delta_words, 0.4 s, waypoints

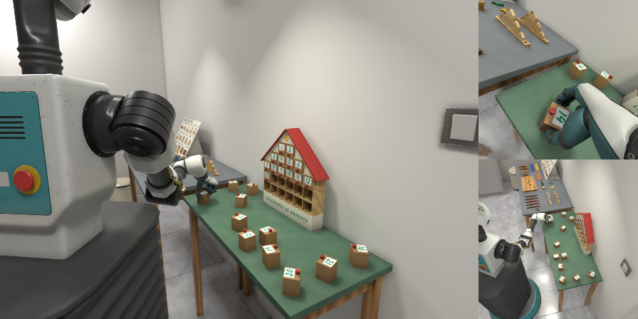R -176 466 1176, -22 96 17, 59 0 81, 44, tips 15 16 124, 24 75 125, 6 75 125, -10 40 66, -21 39 59. Base. Camera 506, 0 24 97, 100 2 0

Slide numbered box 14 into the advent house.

R right 20 up 40 away 10 tipaway 3 ccw 2 tipright 8 close 18t501519497i499491499m500492498r500500495l501501495 B500500500
